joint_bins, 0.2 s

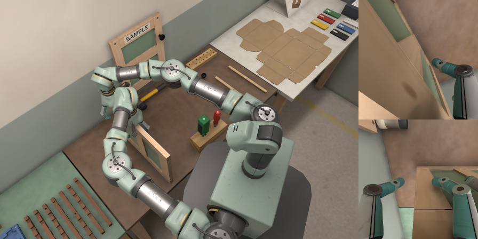R joints 97 12 -109 43 -103 100 50, 652 -151 200, 0 1 -100, -62 78 1, 66, tips 0 -41 147, 35 20 147, -36 21 147. L joints 92 -6 -91 63 -124 110 103, 520 -101 200, 1 0 -100, 36 93 1, 65, tips 0 41 146, 35 -20 146, -35 -21 147. Torso joints 396. Base. Camera 60 353 1233, 25 -48 -84, -91 -42 -3

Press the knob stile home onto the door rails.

134 130 129 132 129 131 128 118 128 128 128 128 128 128 128 128 128 134 128 129 130 130 131 128 118 128 128 128 128 128 128 128 128 128 128 128 128 128
